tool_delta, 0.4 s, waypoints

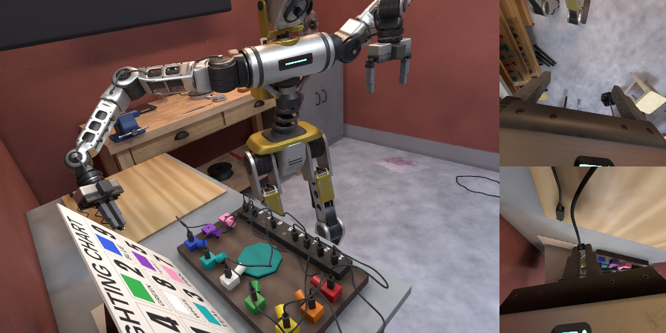R -428 451 634, 48 71 -51, 43 32 85, 11. L 377 264 908, 0 100 0, 93 0 36, 110. Base. Camera 524, -7 47 88, 99 15 0

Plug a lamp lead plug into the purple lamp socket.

R457498492496496426489 L500500500 B500500500
